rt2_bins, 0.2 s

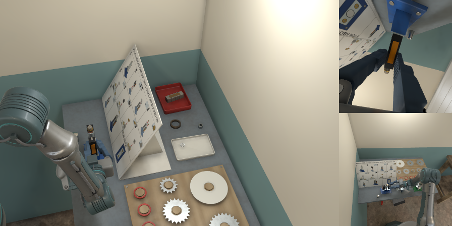R 429 282 107, -39 90 -21, -92 -40 0, 22. Base. Camera 767 -478 1145, -6 68 -73, 99 13 4

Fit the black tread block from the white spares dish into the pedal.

0 128 128 128 128 128 128 165 128 128 128
